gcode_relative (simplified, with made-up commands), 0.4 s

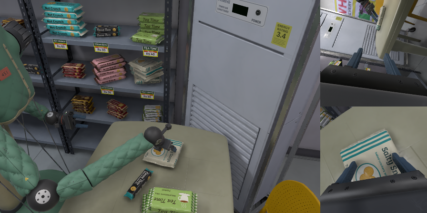R 879 -32 53, 28 51 -81, 88 -47 0, 100. L 385 148 53, 99 -12 0, 0 0 -100, 59. Camera 896 -996 1010, -4 81 -58, 100 5 0

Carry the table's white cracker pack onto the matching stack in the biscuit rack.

T1 G91 G1 X-87.7 Y27.6 Z0.3 A-0.2 B0.4 C4.3 S101.0
T2 G91 G1 X0.0 Y-0.1 Z0.0
